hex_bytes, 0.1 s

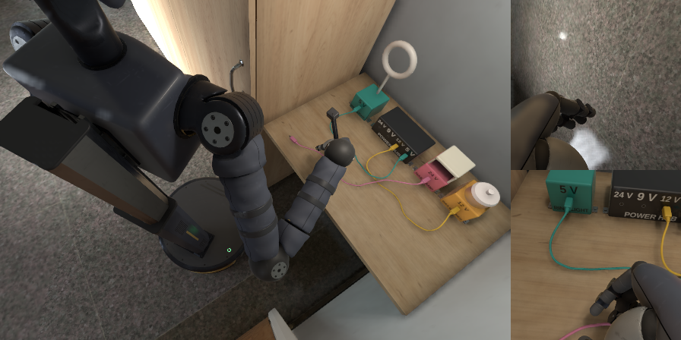R 228 741 411, -37 85 38, 91 25 32, 13, tips 15 27 124, 15 67 126, 6 44 74, -10 41 66, -22 39 60. L -476 1008 536, -37 77 -51, 43 -35 -83, 96, tips 15 12 123, 21 -106 124, 4 -106 125, -13 -107 122, -28 -104 102. Base. Camera 1648, 0 92 40, 100 0 0

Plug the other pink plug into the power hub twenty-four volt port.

87C76F89E7F58906D5DBD800800800800800800800800800800800800800800800800800800800800800000800800800800800800800800800800800800800800800800800800
